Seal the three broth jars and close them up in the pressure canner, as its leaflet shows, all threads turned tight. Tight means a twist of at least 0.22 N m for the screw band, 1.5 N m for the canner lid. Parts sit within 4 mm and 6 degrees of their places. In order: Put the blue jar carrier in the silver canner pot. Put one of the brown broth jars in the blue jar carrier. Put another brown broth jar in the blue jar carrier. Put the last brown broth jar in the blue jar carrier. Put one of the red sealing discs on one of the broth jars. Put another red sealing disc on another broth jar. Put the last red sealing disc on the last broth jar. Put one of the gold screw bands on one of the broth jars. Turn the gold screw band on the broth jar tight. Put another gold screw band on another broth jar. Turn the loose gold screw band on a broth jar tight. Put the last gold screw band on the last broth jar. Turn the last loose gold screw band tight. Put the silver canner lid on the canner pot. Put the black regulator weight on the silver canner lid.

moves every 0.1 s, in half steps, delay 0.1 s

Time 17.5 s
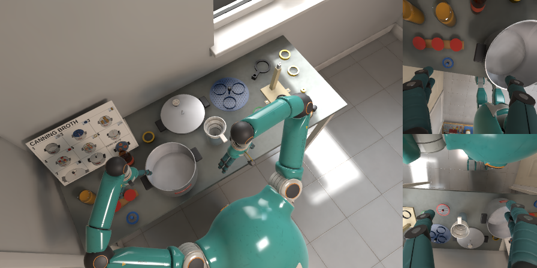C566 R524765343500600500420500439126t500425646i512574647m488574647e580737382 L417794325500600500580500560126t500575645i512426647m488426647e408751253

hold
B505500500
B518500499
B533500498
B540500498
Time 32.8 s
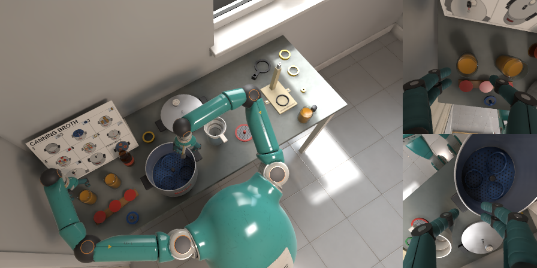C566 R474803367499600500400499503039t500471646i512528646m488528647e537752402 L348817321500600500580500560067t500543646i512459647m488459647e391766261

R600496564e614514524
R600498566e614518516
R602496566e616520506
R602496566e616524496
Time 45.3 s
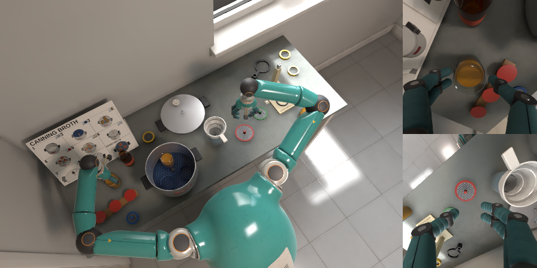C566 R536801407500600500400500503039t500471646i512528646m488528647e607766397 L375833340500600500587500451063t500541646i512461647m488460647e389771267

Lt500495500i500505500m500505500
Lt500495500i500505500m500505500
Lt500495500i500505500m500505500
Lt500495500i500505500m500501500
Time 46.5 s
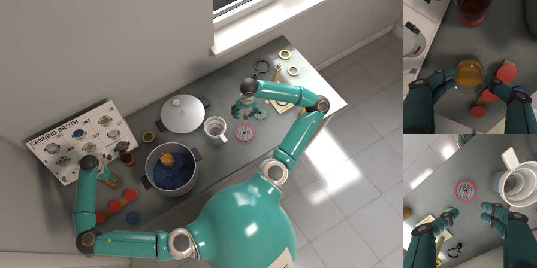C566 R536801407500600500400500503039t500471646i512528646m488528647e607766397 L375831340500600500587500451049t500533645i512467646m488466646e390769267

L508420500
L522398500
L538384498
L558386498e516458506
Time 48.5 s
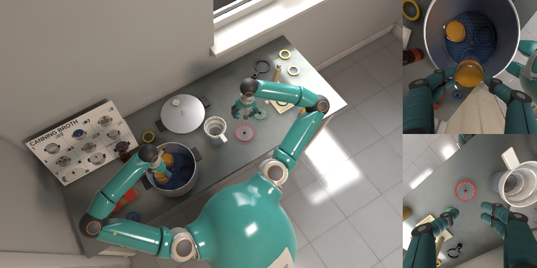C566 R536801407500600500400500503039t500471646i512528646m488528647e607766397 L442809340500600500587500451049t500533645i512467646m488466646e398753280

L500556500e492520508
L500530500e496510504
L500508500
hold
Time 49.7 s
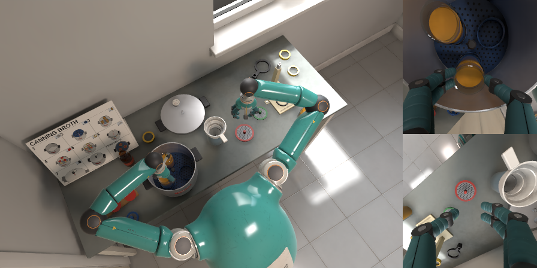C566 R536801407500600500400500503039t500471646i512528646m488528647e607766397 L442828340500600500587500451049t500533645i512467646m488466646e395759283

L500512500
hold
L502498500
hold
R504500500t500496500i500504500m500504500 L500500500t500481495i500515497m500516497
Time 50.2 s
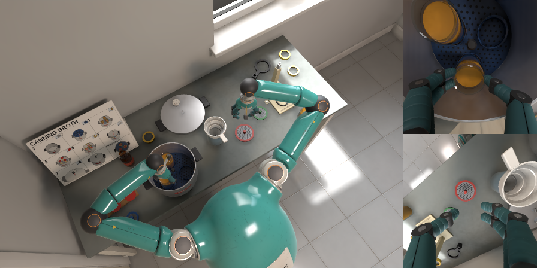C566 R536801407500600500400500503039t500471646i512528646m488528647e607766397 L442830340500600500587500451049t500533645i512467646m488466646e395760284

R520502504500502500500t500487500i500512500m500513500 Lt500494499i500505499m500505499
R542502510500504500500t500485500i500515500m500515500 L500498500t500501500i500499500m500499500
R574504518500508500500 Lt500502500i500498500m500498500
R598506524500510498500i500506500 L500494500t500503500i500497500m500497500
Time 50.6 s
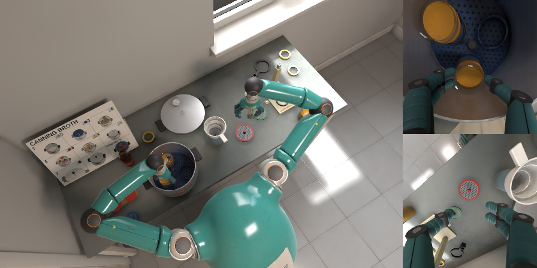C566 R543802408499600500400499505062t500460646i512539647m488539647e611767395 L442830340500600500587500451052t500535645i512466646m488465647e395760284

R614506528500510498500 L500476500t500503500i500496500m500496500
R620506528500512500500e566532432 L500454500t500509500i500491500m500491500e510476490
R624508528500512500500e558526428 L500428498t500507500i500493500m500494500
R624510530500512498500e548504422 L498410496
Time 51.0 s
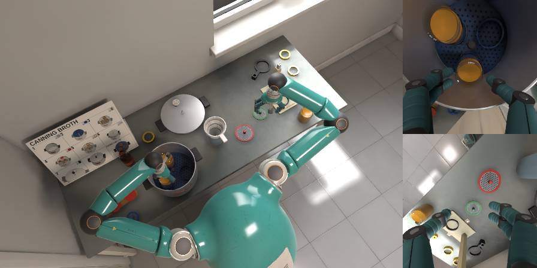C566 R568803414499600499401499513069t500456646i512542646m488543647e625773381 L442823340500600500587500451064t500541645i512460647m488459647e396758283

R624508530500512498500e536478418 L484412484i500498500
R624506528502512498500e526474424 L464428470
R622506528502512498500 L438450448500496500500
R620510528502512498500 L416468430500492502500
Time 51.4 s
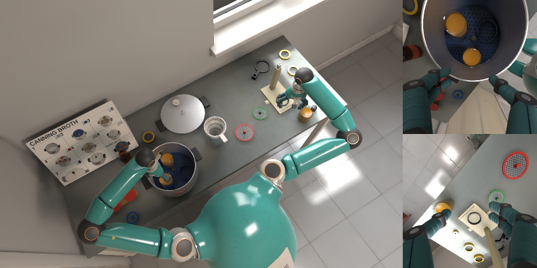C566 R598805421499600499403499523069t500456646i512542646m488543647e635770361 L435804334501600501588500452069t500544645i512458647m488457647e396753270

R612524526502510498500 L404482420498492502500
R596540522500506498500 L402492418498492500500
R562548516500504498500 L408496424498492500500
R530546508e506512492 L418496432498492502500
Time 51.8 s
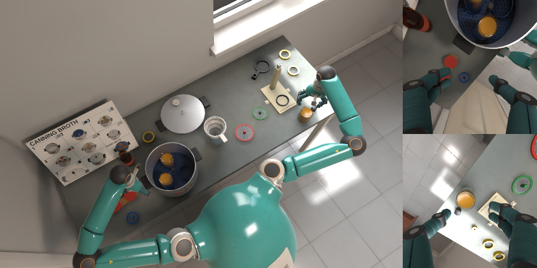C566 R618813426499600499404499529069t500456646i512542646m488543647e636771356 L414802316501600500591499458069t500544645i512457647m488457647e395762247

R510530504 L436496448
L458498464500496500500
L478500482
hold
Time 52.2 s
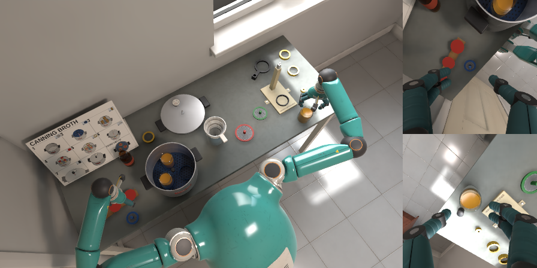C566 R619817426500600500404500529069t500456646i512542646m488543647e637772355 L405801308501600501592499461069t500544645i512457647m488457647e396765238

hold
hold
hold
R500518500
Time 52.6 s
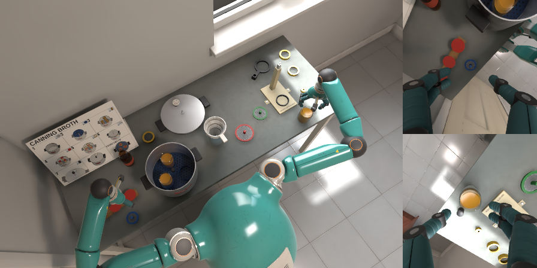C566 R619817426500600500404500529069t500456646i512542646m488543647e637772355 L404801308500600500592500461069t500544645i512457647m488457647e396765237

R500538500
R500550500
R500552498
R500546498
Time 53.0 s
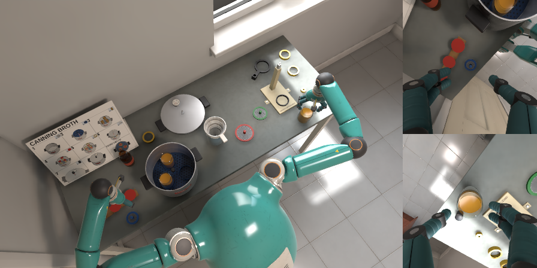C566 R619826426500600500404500529069t500456646i512542646m488543647e637773354 L404801308500600500592500461069t500544645i512457647m488457647e396765237

R502536500
R500520500
hold
hold
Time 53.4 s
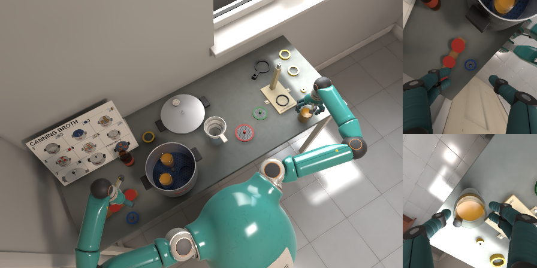C566 R619831426500600500404500529069t500456646i512542646m488543647e637773354 L404801308500600500592500461069t500544645i512457647m488457647e396765237

hold
Rt500505500i500495500m500495500
hold
Ri500495500m500495500
Rt500505500i500495500m500495500
Rt500505500i500495500m500495500
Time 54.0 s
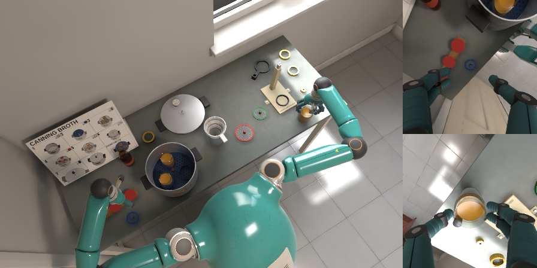C566 R619831426500600500404500529060t500461646i512538647m488538647e637773354 L404801308500600500592500461069t500544645i512457647m488457647e396765237

Rt500505500i500495500m500495500
Rt500500499i500495500m500495500
R500500500t500499500i500495500m500495500
Rt500506499i500497500m500497500
Rt500517497i500491498m500491498
Rt500526493i500485496m500485496
Rt500526492i500483495m500482495
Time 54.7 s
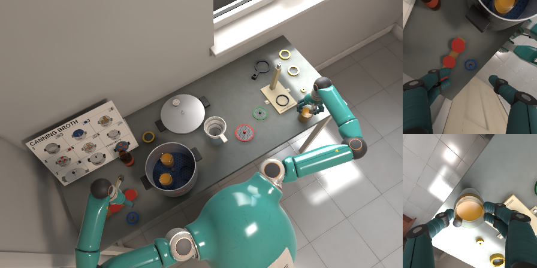C566 R619831426500600500404500529051t500465645i512532647m488533647e637773354 L404801308500600500592500461069t500544645i512457647m488457647e396765237

R500494500t500526492i500481495m500481495
R500482500t500525493e500504502
R500460500m500480495e500502502
R500438500e498496504
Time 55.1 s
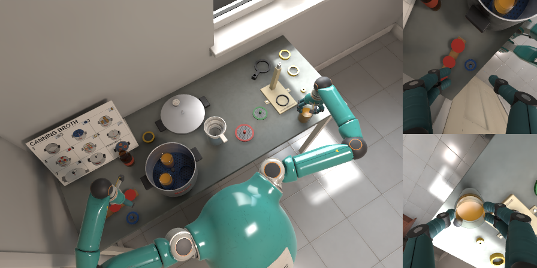C566 R619830426500600500404500529050t500466645i512532646m488533646e638773354 L404801308500600500592500461069t500544645i512457647m488457647e396766237

R496420502e496492506
R494414502
R474422506500502500500
R442436514500508500500
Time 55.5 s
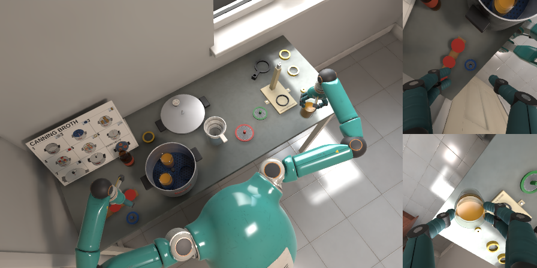C566 R619812427500600500404500529050t500466645i512532646m488533647e636771357 L404801308500600500592500461069t500544645i512457647m488457647e396766238

R412450522500514500500
R390462528500520500500e468478564
R380470530500522500500
R378474530500524500500
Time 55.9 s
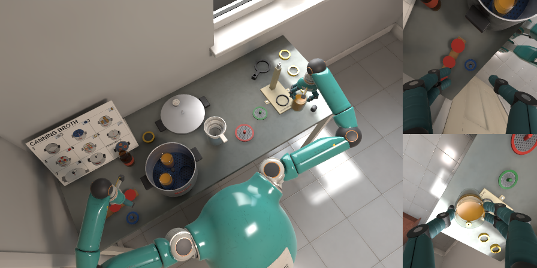C566 R599802432500600500408500540050t500466645i512532646m488533647e629767371 L404801308500600500592500461069t500544645i512457647m488457647e396765238

R378474528500524502500 L500500500
R378474524500524502500
R386474518500522502500
R400476512500520502500
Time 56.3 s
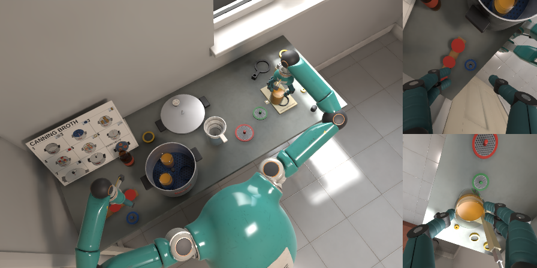C566 R572797437500600500417500556050t500466645i512532646m488533646e617768389 L404801308500600500592500461069t500544645i512457647m488457647e396765238

R410478508500518500500e438502556
R402476502500518500500e434488548
R386468496502520500500e422472544
R378468486502524500500e418470538
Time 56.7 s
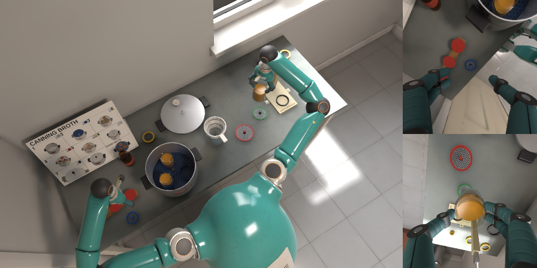C566 R554792439500600499424501565050t500466645i512532646m488533646e606768398 L404801308500600500592500461069t500544645i512457647m488457647e396765238

R380466476500524502500e416470532
R384466464500524502500e416472526
R386466456500522500500e418468516
R390466444500522500500e424454502
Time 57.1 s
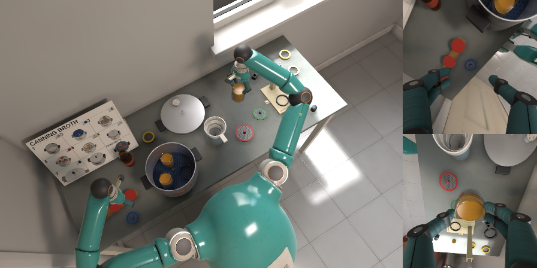C566 R525785433500600500439501579050t500466645i512532646m488533647e583759407 L404801308500600500592500461069t500544645i512457647m488457647e396766238

R396466434500524502500e428452494
R404466426500524502500e430460492
R412466418500524502500e430466490
R418466410500524502500e434466486
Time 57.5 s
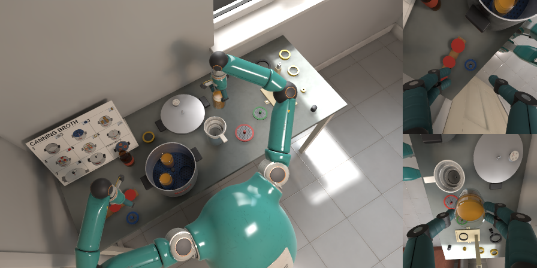C566 R503778418500600500454500589050t500466645i512532646m488533646e567750405 L404801308500600500592500461069t500544645i512457647m488457647e396766238

R422468404500524500500e434466480
R428470400500524500500e436462474
R436472396500524500500e440462468
R442470392500522502500e440468468
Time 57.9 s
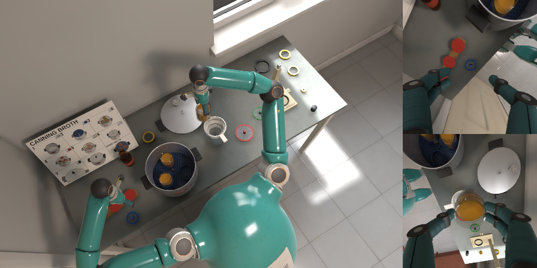C566 R488772400500600500468500595050t500466645i512532646m488533647e556744401 L404801308500600500592500461069t500544645i512457647m488457647e396765238

R444472388498522502500
R446472388498524500500
R448474390500524500500
R452486394500522502500
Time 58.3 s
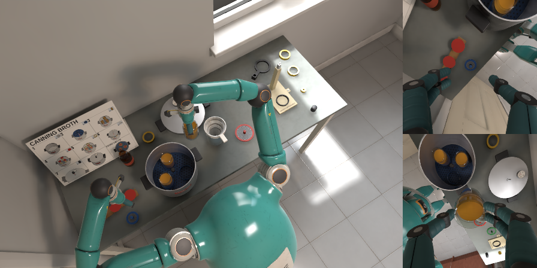C566 R474766373501600500487500599050t500466645i512532646m488533646e538735390 L404801308500600500592500461069t500544645i512457647m488457647e396765238

R456502402498518502500e452476452
R466528426498510500500e466490470
R480554454500504500500e476512498
R492576480
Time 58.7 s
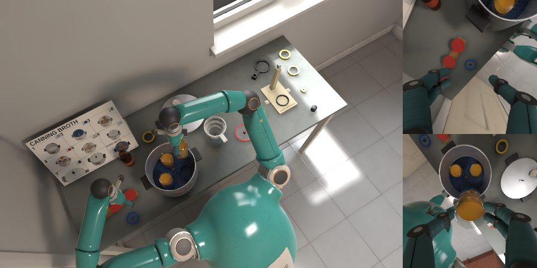C566 R466769354500600500498500600050t500466645i512532646m488533647e530733384 L404801308500600500592500461069t500544645i512457647m488457647e396765238

R498584496
R500586500
R500586500
R502588500
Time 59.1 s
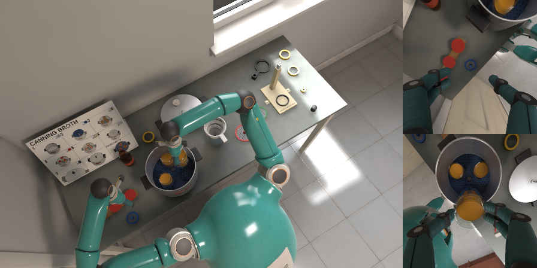C566 R465785353500600500499500600050t500466645i512532646m488533647e529739389 L404801308500600500592500461069t500544645i512457647m488457647e396766238

R502588500e496528522
R502588500e494528518
R500586498e490530516
R500576498e486530514
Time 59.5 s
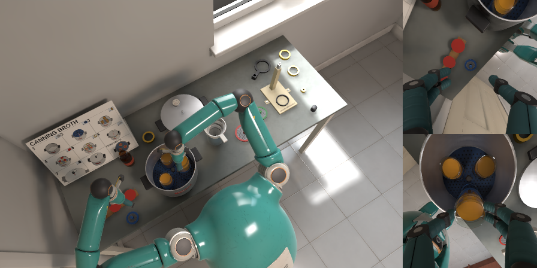C566 R465808353500600500499500600050t500466645i512532646m488533647e527747394 L404801308500600500592500461069t500544645i512457647m488457647e396766238

R500560498e490524512
R502536500e496514508
R502512500e500506504
Re502498500
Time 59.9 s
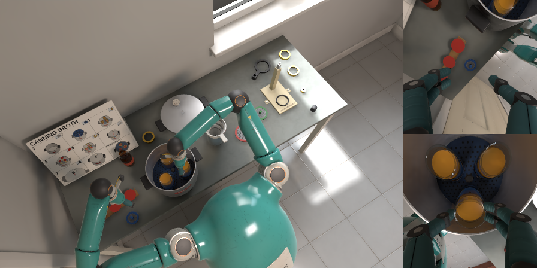C566 R465819353500600500499500600050t500466645i512532646m488533646e525751396 L404801308500600500592500461069t500544645i512457647m488457647e396766238

hold
hold
hold
R502514500
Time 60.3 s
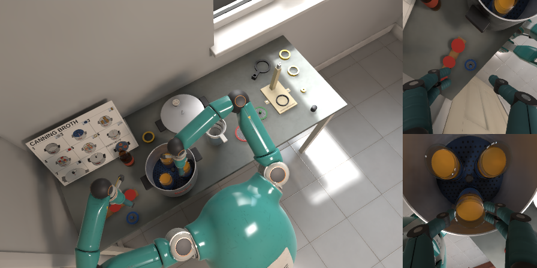C566 R465819353500600500499500600050t500466645i512532646m488533647e525751396 L404801308500600500592500461069t500544645i512457647m488457647e396766238

R502528500
R504532498
R502528498
R500524500
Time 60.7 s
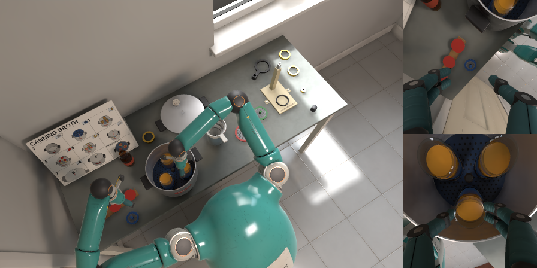C566 R465825353500600500499500600050t500466645i512532646m488533646e524753397 L404801308500600500592500461069t500544645i512457647m488457647e396766238

R500520500498498500500
hold
R502502500
hold
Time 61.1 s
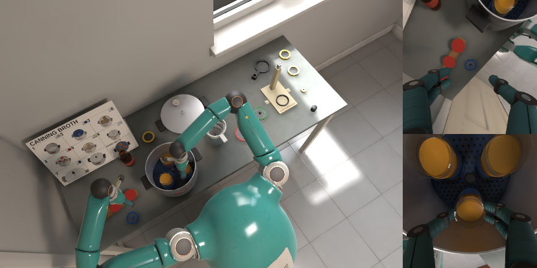C566 R465828353500600500498500600050t500466645i512532646m488533646e523755398 L404801308500600500592500461069t500544645i512457647m488457647e396766238

hold
R500500500t500519496i500485497m500485497 L494502516t500499500i500501500m500501500
R500498500t500506499i500495499m500495499 L486506534
Rt500499500i500501500m500501500 L480524552
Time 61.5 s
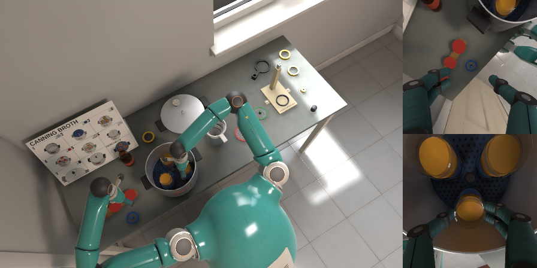C566 R465828353500600500498500600050t500466645i512532646m488533647e523755398 L403801310500600500592500461069t500544645i512458647m488458647e396765239

R500494500t500498500i500502500m500502500 L478546560e490490544
R500478500t500497500i500503500m500503500 L480572554
R500458500t500497500i500504500m500504500 L484592542
R498432500t500492500i500509500m500508500e516466488 L490600526
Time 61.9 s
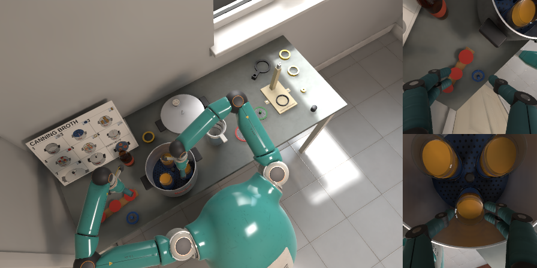C566 R466824353500600500498500600057t500462645i512535646m488536647e524753397 L399816323500600500592499461068t500543645i512458647m488458647e393765249

R502414504500502500500t500494500 L494594514
R518416514i500505500 L498572506
R538432528i500502500 L500550502
R564454550 L500526500
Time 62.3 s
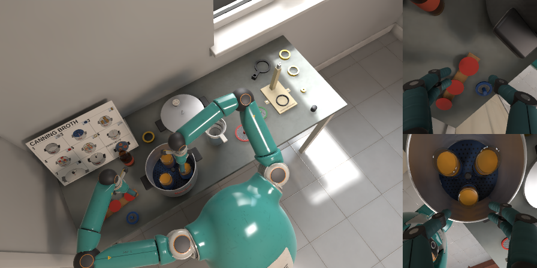C566 R468808355500600500499500600069t500456645i512542646m488542647e529747396 L398831325500600500592500461068t500543645i512458647m488458647e392768251

R584472566e600498534
R596486574e614508534
R600494576e618518530
R598498576e620526522
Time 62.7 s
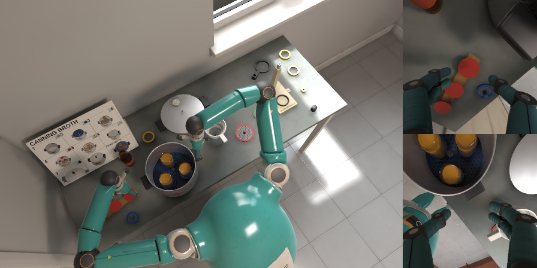C566 R487803369499600499499501600069t500456645i512542647m488543647e550747402 L398834325500600500592500461068t500543645i512458647m488458647e391769251

R596496576e616530512
R598496576502500498500e616532502
R598496576e614532492
R600498576e612536482
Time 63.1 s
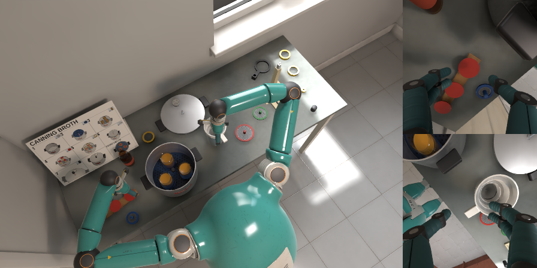C566 R508802386499600500499500600069t500456645i512543647m488543647e577753405 L398833325500600500592500461068t500543645i512458647m488458647e391769250

R598496576
R590496570
R580496562
R562498548
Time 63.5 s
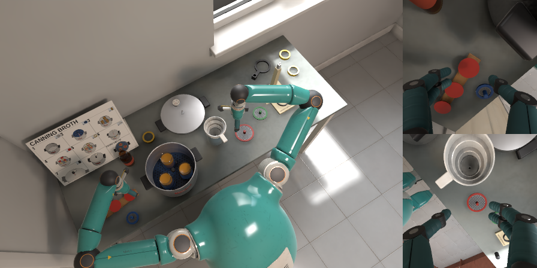C566 R531801403499600499498501600069t500456645i512543647m488543647e603763399 L398833325500600500592500461068t500543645i512458647m488458647e391769251

R542498532
R520500516
hold
R498500500
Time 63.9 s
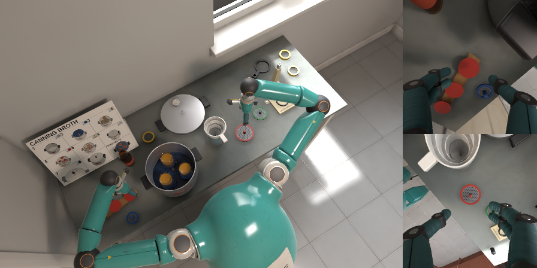C566 R537801407499600500498500600069t500456645i512543647m488543647e607765397 L398833325500600500592500461068t500543645i512458647m488458647e391769251

hold
hold
hold
L500516500
L498534498
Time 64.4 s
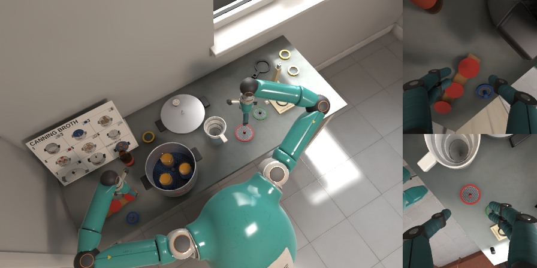C566 R536801407500600500499500600069t500456645i512543647m488543647e607765397 L398833325500600500592500461068t500543645i512458647m488458647e391769251

L498552498
L498558498e498504506
L498552498e498502508
L500538500e496510504
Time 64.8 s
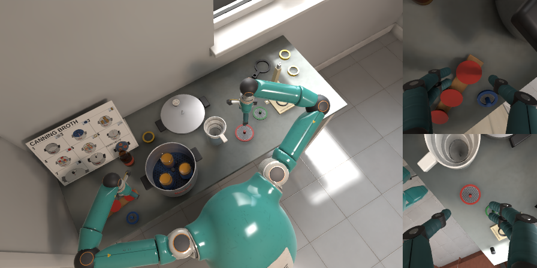C566 R536801407500600500498500600069t500456645i512543647m488543647e607765397 L397845324500600500592500461068t500543645i512458647m488458647e391770252

L500522500e498506506
Le500500502
hold
hold
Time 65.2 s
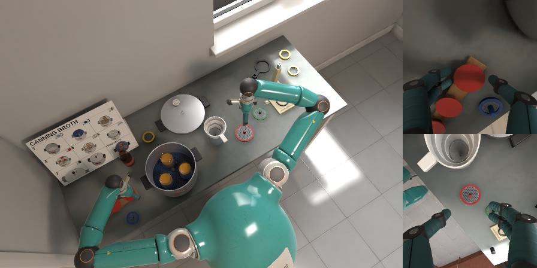C566 R536801407500600500498500600069t500456645i512543647m488543647e607765397 L397849324500600500592500460068t500543645i512458647m488458647e390771252

hold
L500500498t500495500i500505500m500505500
hold
Lt500495500i500505500m500505500
Lt500495500i500505500m500505500
